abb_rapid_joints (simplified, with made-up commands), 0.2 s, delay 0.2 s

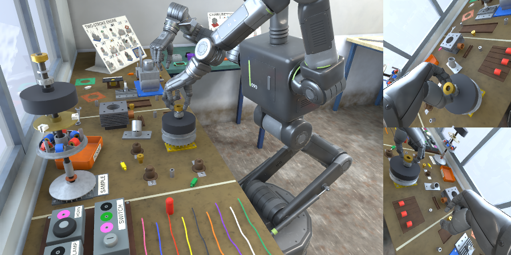R joints 118 83 -74 130 -82 80 -154, 390 -284 207, 0 0 -100, 91 42 0, 11, tips 15 28 124, 15 65 125, 6 43 74, -10 40 66, -21 39 59. L joints 166 2 -143 118 118 -11 49, 439 -28 148, -1 0 -100, -79 62 1, 25, tips 14 -25 124, 24 -65 125, 7 -65 126, -10 -43 56, -22 -42 51. Torso joints 165. Base. Camera 779 758 555, -39 -78 -50, -90 44 1
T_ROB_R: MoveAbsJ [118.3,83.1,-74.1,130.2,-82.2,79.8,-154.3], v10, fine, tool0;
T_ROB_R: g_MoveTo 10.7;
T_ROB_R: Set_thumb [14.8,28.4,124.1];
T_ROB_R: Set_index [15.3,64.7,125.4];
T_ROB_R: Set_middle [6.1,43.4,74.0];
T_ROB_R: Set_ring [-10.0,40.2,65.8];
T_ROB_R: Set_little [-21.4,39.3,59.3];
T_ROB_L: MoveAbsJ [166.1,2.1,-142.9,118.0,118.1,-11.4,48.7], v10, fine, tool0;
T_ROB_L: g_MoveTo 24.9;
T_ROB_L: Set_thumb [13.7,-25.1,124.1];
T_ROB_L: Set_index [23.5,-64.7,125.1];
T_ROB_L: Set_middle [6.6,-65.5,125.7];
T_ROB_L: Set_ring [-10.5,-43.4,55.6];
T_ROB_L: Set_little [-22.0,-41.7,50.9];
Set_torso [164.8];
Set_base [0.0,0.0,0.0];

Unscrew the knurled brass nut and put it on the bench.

T_ROB_R: MoveAbsJ [118.4,83.0,-73.9,130.3,-82.1,79.9,-154.2], v10, fine, tool0;
T_ROB_R: g_MoveTo 10.8;
T_ROB_R: Set_thumb [14.7,27.9,124.4];
T_ROB_R: Set_index [14.8,65.4,125.4];
T_ROB_R: Set_middle [6.0,43.3,74.0];
T_ROB_R: Set_little [-20.9,39.4,58.5];
T_ROB_L: MoveAbsJ [170.3,-5.0,-140.0,118.6,104.5,-22.9,88.7], v150, fine, tool0;
T_ROB_L: g_MoveTo 10.0;
T_ROB_L: Set_thumb [18.0,-39.3,120.8];
T_ROB_L: Set_index [22.6,-59.3,123.5];
T_ROB_L: Set_middle [6.1,-56.2,122.0];
T_ROB_L: Set_ring [-10.7,-43.7,55.3];
T_ROB_L: Set_little [-21.6,-41.7,50.9];
Set_base [-0.1,-0.1,0.0];
